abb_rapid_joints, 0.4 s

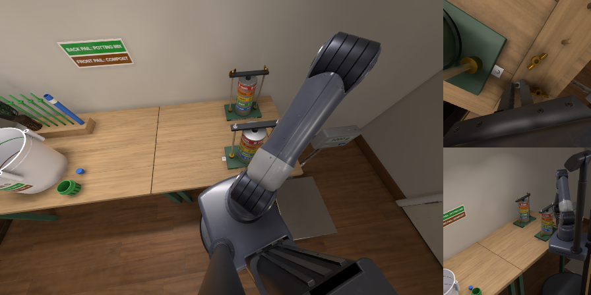R joints 60 47 108 1 24 -93, 242 -312 829, 1 0 -100, 54 -84 1, 15. Torso joints 547. Base. Head -23 61. Camera 1 126 1555, 45 -19 -87, -38 -92 0
MoveAbsJ [60.0,47.3,108.3,1.0,24.0,-93.5], vmax, fine, tool0;
g_MoveTo 14.8;
Set_torso [547.2];
Set_base [0.0,0.0,0.0];
Set_head [-22.6,60.7];

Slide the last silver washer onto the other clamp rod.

MoveAbsJ [59.8,31.9,108.0,0.6,39.7,-92.8], vmax, fine, tool0;
g_MoveTo 9.1;
Set_base [0.0,-0.1,0.0];
